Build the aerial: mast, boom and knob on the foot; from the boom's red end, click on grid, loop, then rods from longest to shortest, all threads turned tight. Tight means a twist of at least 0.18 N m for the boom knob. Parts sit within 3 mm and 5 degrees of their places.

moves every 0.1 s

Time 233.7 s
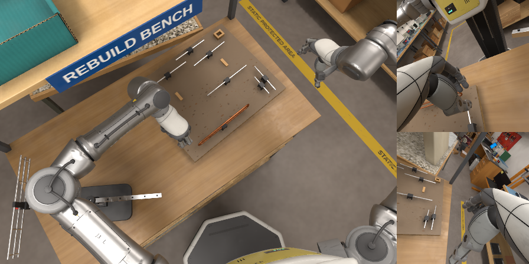C573 R586707375500600500476500597104t509490633i525612635m507613635r489613631e665684312 L483742327501600498419502558025t515470635i526429635m507429636r489456571e419674274

L549513523501508500500e540512541
L549513523502509500500e543515540
L549514523502509500500e546515537
L548513522501508500500e549514534
L548513522501508500500e552515531
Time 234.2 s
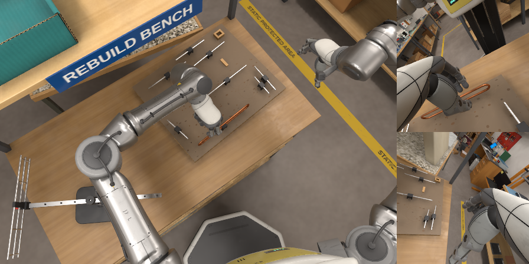C573 R586707375500600500476500597104t509490633i525612635m507613635r489613631e665684312 L508749339500600498429501570025t515470635i526429635m507429636r489456571e441680294

L543511520502507500500
L532509515502505500500
L520505509501503500500
L508502503
hold
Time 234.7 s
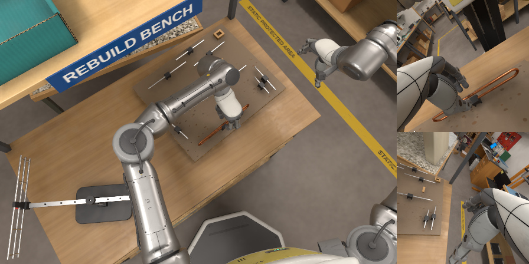C573 R586707375500600500476500597104t509490633i525612635m507613635r489613631e665684312 L523753346499600499435501576025t515470635i526429635m507429636r489456571e458685302

hold
hold
hold
hold
L498500499
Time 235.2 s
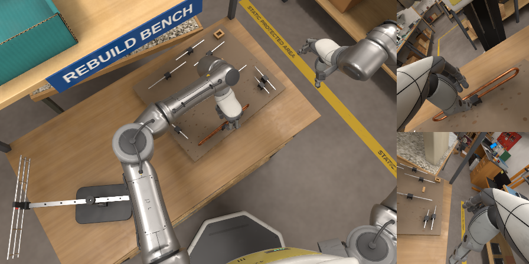C573 R586707375500600500476500597104t509490633i525612635m507613635r489613631e665684312 L523753346500600499435500576025t515470635i526429635m507429636r489456571e457685302

L497500499
hold
L499499498
hold
hold
